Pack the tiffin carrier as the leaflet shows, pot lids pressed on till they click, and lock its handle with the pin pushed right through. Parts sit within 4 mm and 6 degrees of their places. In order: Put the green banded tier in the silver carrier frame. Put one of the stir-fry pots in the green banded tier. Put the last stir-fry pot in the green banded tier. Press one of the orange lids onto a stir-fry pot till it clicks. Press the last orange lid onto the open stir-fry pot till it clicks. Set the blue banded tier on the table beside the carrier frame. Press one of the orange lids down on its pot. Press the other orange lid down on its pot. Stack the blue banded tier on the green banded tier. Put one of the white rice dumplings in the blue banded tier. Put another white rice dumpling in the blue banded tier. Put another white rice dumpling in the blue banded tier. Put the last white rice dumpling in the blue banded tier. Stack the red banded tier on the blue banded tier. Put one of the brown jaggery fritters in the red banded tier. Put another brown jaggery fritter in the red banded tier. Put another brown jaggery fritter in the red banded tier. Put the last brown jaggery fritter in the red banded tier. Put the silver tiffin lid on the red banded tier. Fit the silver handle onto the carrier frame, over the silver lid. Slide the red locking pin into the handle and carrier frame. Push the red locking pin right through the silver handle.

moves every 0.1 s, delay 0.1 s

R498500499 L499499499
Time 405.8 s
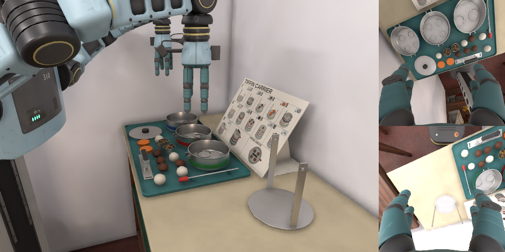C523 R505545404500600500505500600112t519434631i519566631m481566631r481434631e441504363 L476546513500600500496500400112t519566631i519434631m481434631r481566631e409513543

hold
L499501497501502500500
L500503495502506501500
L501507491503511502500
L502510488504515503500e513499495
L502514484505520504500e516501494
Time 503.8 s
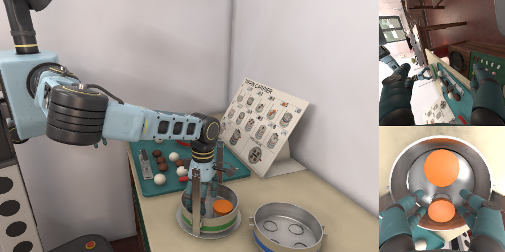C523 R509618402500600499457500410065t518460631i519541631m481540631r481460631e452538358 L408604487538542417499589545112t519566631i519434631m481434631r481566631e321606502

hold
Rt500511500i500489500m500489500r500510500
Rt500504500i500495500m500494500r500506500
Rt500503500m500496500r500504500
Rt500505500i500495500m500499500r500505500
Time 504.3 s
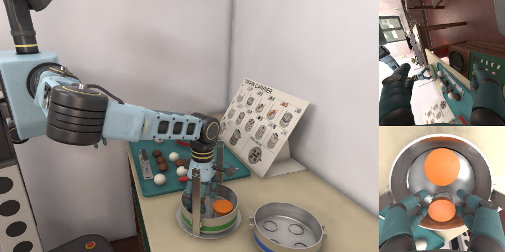C523 R509618402500600500457500410053t518465631i519535631m481534631r481466631e452538358 L408604487538542417499589545112t519566631i519434631m481434631r481566631e321606502

Rt500505500r500501500
Rt500505500i500495500m500499500r500501500
Rt500502499i500496499m500494499r500505499
Rt500506499i500489498m500486498r500514498
Rt500511497i500482495m500479495r500521495
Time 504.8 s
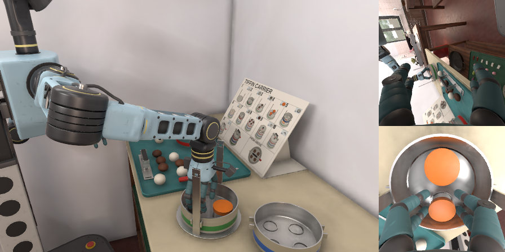C523 R509618402500600500457500410043t518471631i519530631m481534631r481467631e452538358 L408604487538542417499589545112t519566631i519434631m481434631r481566631e321606502

Rm500479495r500521495
Rt500496501i500506501m500496500r500504500
R498498500i500512503m500496500
R497498501m500495500r500505500
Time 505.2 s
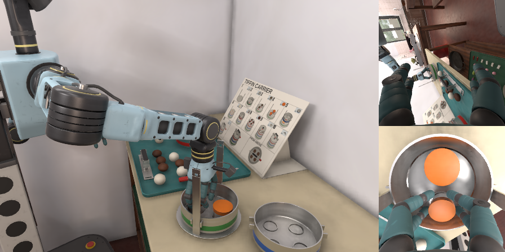C523 R509618402500600500457500410026t518477630i519519629m481533631r481467631e452538358 L408604487538542417499589545112t519566631i519434631m481434631r481566631e321606502

R497498501m500493500r500506500
R497499501r500507500
Rm500492499r500508499
R498500500m500491499r500509499
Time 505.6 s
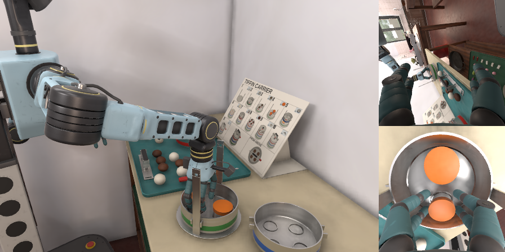C523 R508618402500600500457500410041t518471631i519528631m481533632r481467632e451538358 L408604487538542417499589545112t519566631i519434631m481434631r481566631e321606502

Rr500510499
R499500500t500489500i500512500m500502499r500498499
Rm500504499r500497499
Ri500510500m500505499r500495499
Rt500496500m500505500r500496500
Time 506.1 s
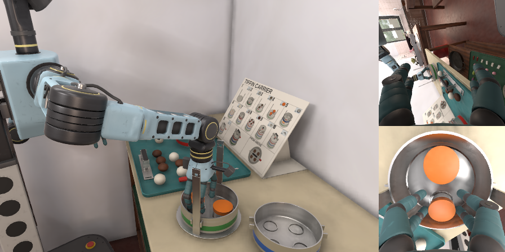C523 R508618402500600500457500410059t518462631i519537631m481535631r481465631e451538358 L408604487538542417499589545112t519566631i519434631m481434631r481566631e321606502

Rm500504500r500496500
Rm500503500r500497500
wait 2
R499491500
R501481500
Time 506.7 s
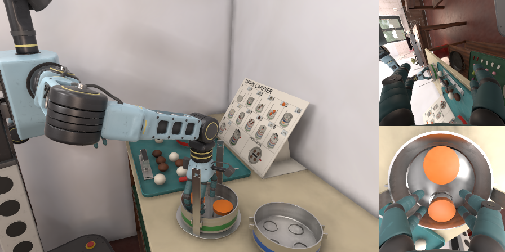C523 R508618402500600500457500410063t518460631i519540631m481540631r481461631e451538358 L408604487538542417499589545112t519566631i519434631m481434631r481566631e321606502

R505469498
R511462496501501500500t500506500i500494500m500494500r500506500
R523461491503506499500t500512500i500488500m500488500r500512500
R536464486506511497500t500512500i500488500m500488500r500512500
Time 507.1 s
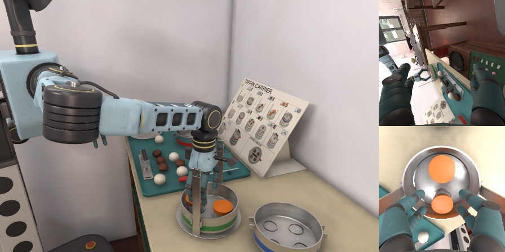C523 R510610402500600500457500410062t518461631i519539631m481539631r481461631e450537357 L408604487538542417499589545112t519566631i519434631m481434631r481566631e321606502

R548476479509516495500t500512500i500488500m500488500r500512500
R554488472510519493500t500511500i500488500m500488500r500512500
R552500464510520492500t500503499i500496499m500496499r500504499
R547507456509521491500t500508498i500489497m500489497r500511497
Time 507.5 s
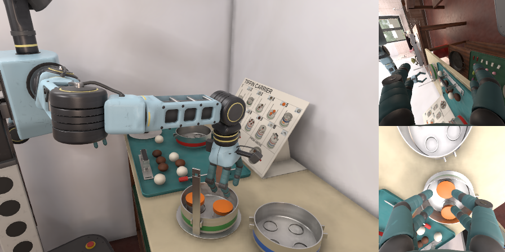C523 R526601395505599510441511420030t518478631i519524631m481524631r481476631e453538359 L408604487538542418499589545112t519566631i519434631m481434631r481566631e321606502

R538512450508520490500t500502500i500498500m500498500r500502500
R531514447507520490500t500507499i500491498m500491498r500509498
R523515449506517491500t500500501i500500502m500500502r500500502
R517513455505515492500t500503499i500495499m500495499r500505499
